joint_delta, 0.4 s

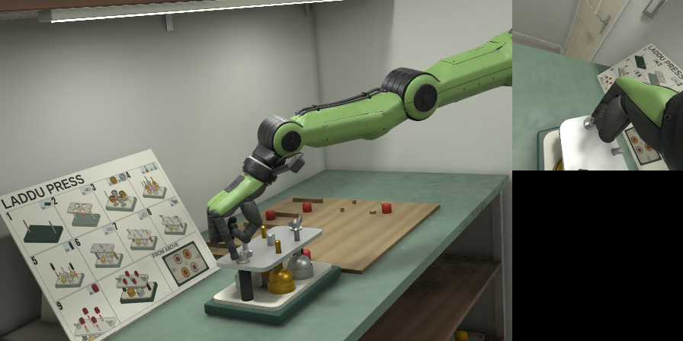R joints 73 23 14 -50 11, 740 -461 121, 4 -1 -100, 86 -52 4, 0, tips 21 44 80, 17 47 124, 6 43 74, -10 40 66. Torso joints 730. Base. Camera 1592 401 521, -72 -66 -21, -66 74 -10

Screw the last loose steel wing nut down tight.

R502506499485499500t501501500i499503501m500500500r500500500 B500500500
